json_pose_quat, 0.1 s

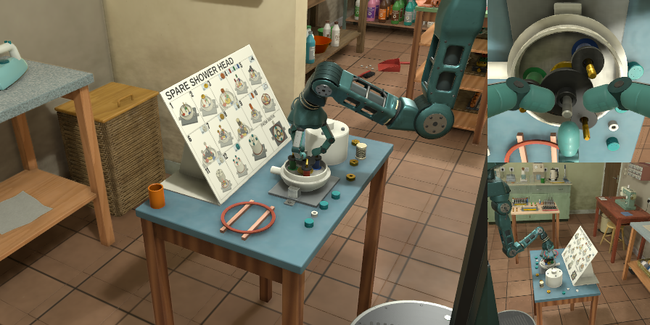R 397 -19 98, 0 0 -100, -66 76 0, 27, tips 0 -22 137, 19 11 137, -19 11 137. Base. Camera 302 1232 766, 18 -86 -48, -98 -19 -2
{"arm": {"position": [0.397, -0.019, 0.098], "rotation": [0.000, 0.350, -0.937, -0.002], "gripper": 0.027, "thumb": [0.000, -0.022, 0.137], "index": [0.019, 0.011, 0.137], "middle": [-0.019, 0.011, 0.137]}, "base": [0.000, 0.000, 0.000]}

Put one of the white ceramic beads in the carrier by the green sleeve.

{"arm": {"position": [0.397, -0.019, 0.111], "index": [0.019, 0.010, 0.137], "middle": [-0.018, 0.010, 0.136]}}
